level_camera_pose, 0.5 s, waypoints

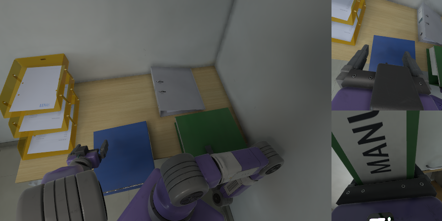R 212 915 317, -20 4 98, 1 100 -4, 82. L -288 683 258, -10 64 76, 99 -4 17, 94. Camera 952, 0 85 53, 100 0 0
R553729329480504598501600496082 L428671314490564576599496517094

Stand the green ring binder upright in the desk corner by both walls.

R562693345480502598549587508072
